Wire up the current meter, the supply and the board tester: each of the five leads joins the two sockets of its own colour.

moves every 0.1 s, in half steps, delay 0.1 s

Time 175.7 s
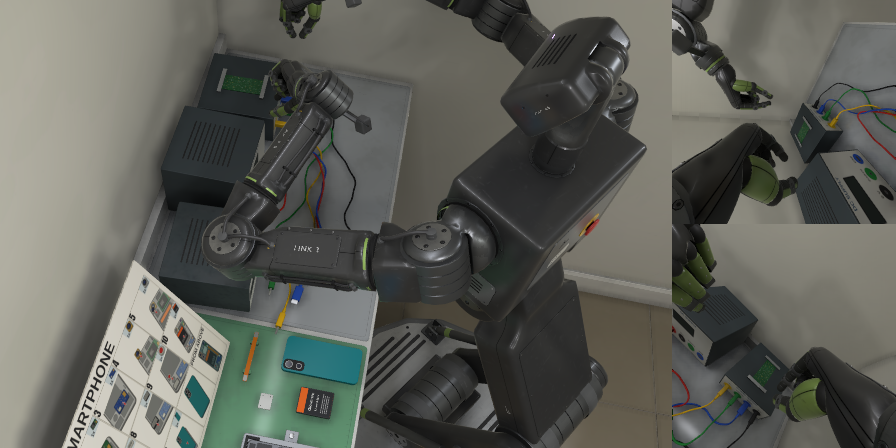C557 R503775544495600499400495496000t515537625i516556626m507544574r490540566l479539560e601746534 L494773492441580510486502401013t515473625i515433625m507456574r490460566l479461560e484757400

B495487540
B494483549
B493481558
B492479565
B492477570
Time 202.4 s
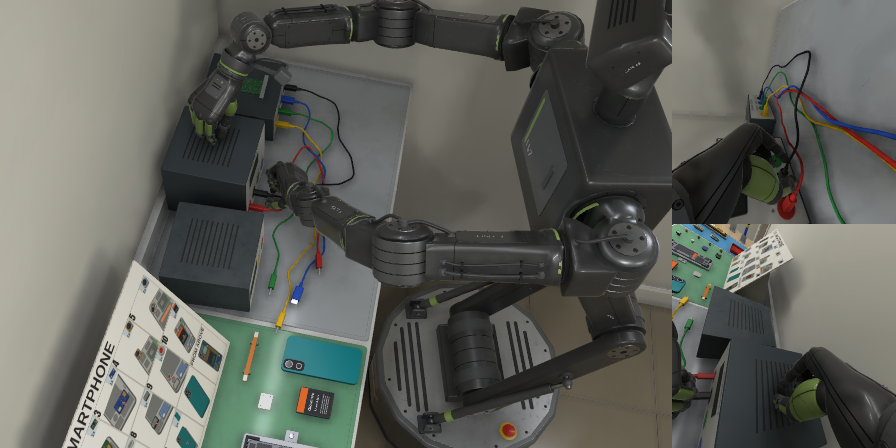C557 R465797491496600496435494424000t515537624i516556626m507544574r490540566l479539560e551756534 L494826477440579514479502402010t515471624i515435625m506456574r490460566l479461559e545743394

L522462478501482502500
L522456470499474503500
L511462461499468503500
L501472456499466503500
L495482451499466503500e503508463
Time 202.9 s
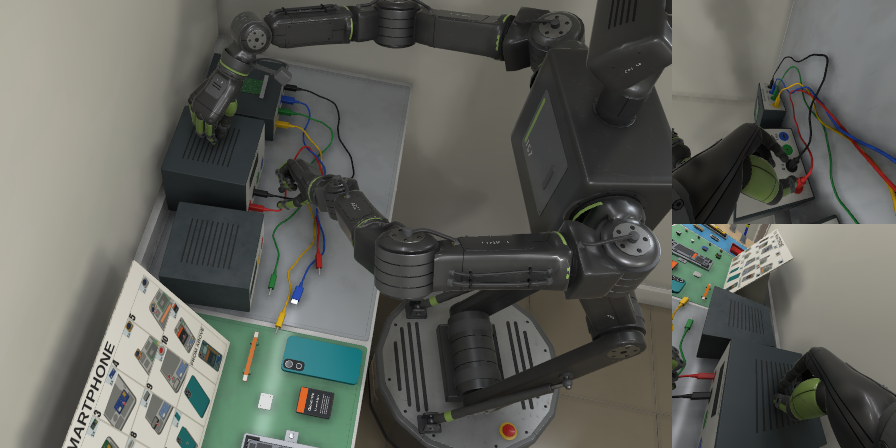C557 R465797491496600496435494424000t515537625i516556626m507544574r490540566l479539560e551756534 L499816468436577499504502400011t515472624i516435625m506456574r490460566l479461559e545735384

L495488451497464503500e505524463
L496500449497464503500e507536464
Rt501503499 L494506449499466504500e509544470
L494514447499466503500e509540476
L494516447497464503500e506530487
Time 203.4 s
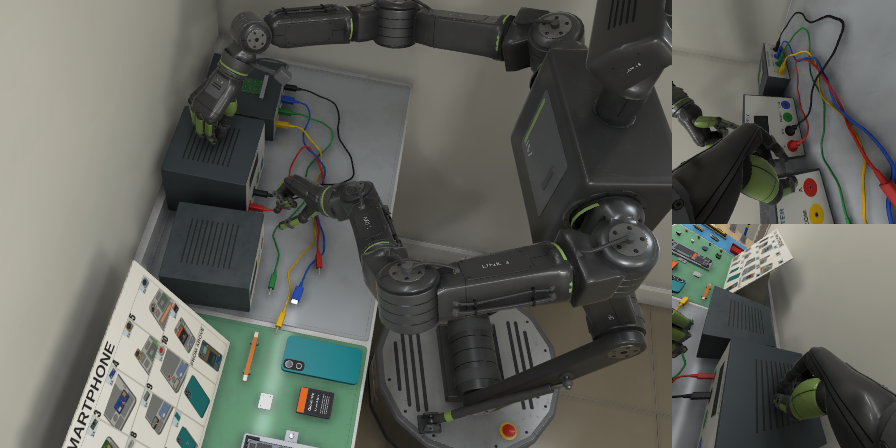C557 R465797491496600496435494424000t515537625i516556626m507544574r490540566l479539560e551756534 L498816453438575477537501407011t515472624i516435625m506456574r490460566l479461559e547744375

L494516447497464505500e505522494
L494518447497466505500
L492520450499468503500
L494526454499470503500
L493534458499474503500
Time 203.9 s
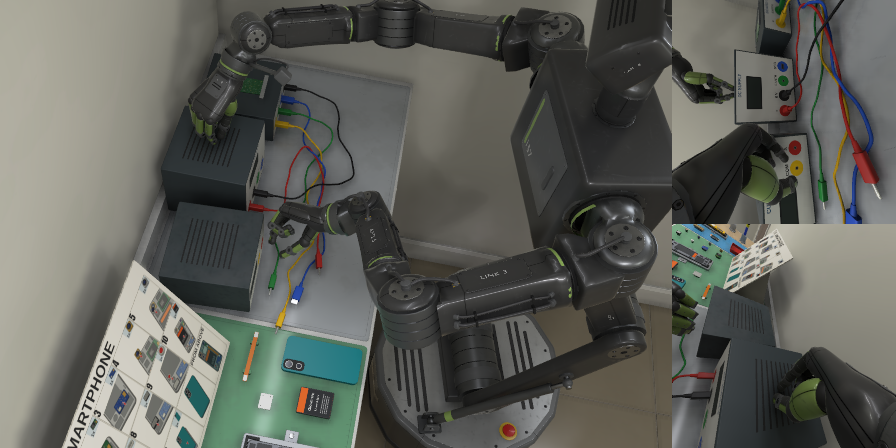C557 R465797491496600496435494424000t516537624i516556626m507544574r490540566l479539560e551756534 L498821439445572457564502423011t515472624i516435625m506456574r490460566l479461559e548751373

L495540464499478503500
L495536472498484501500
L496530482498492501500
L496518489500496500500
Rt500502500
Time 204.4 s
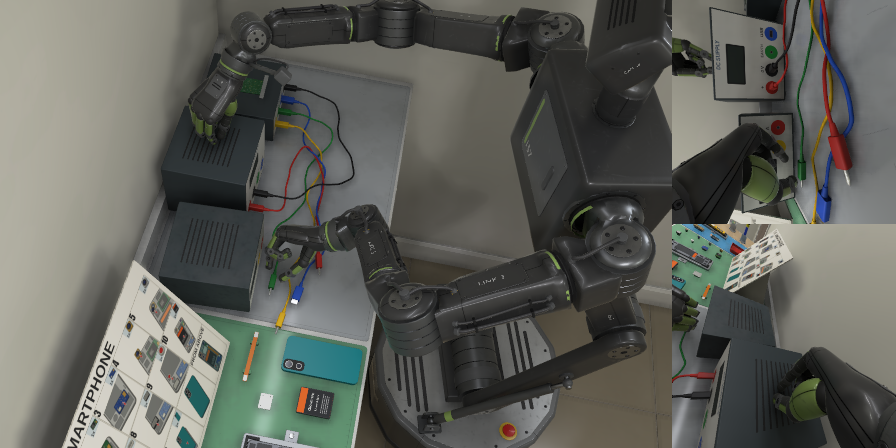C557 R465797491496600496435494424000t516537624i516556626m507544574r490540566l479539560e551756534 L498829432451571450573502432011t515472624i516435625m506456574r490460566l479461559e550757373

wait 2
L496502499
L495508497e498498507
L494512495500498500500
L494512495
L497512499
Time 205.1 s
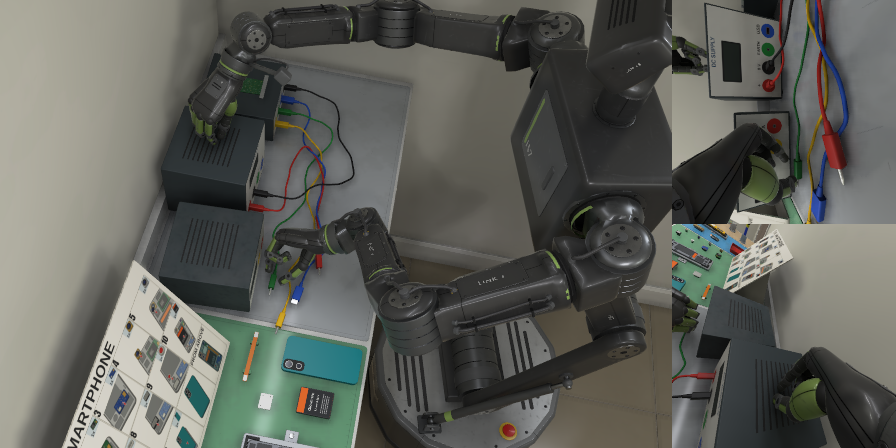C557 R465797491496600496435494424000t515537624i516556626m507544574r490540566l479539560e551756534 L497830432451571449574502432011t515472624i516435625m506456574r490460566l479461559e550758374

L497512499
L497512499
L497514499
L497514499
L497514499
